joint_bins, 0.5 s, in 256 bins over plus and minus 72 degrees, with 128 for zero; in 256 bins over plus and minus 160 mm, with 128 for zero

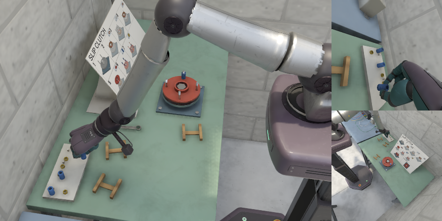R joints 3 74 3 81 -28 -21 -23, 686 31 931, 31 -27 -91, 74 67 5, 4, tips 15 34 124, 15 61 125, 7 45 65, -10 41 58, -21 41 53. Torso joints 928. Base. Camera 308 679 1875, 11 -68 -73, -99 -16 0

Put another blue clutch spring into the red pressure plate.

166 119 134 157 96 99 138 0 128 128 128 128 128 128 128 128 128 128 128 128 128 129 127 128 128 128 128
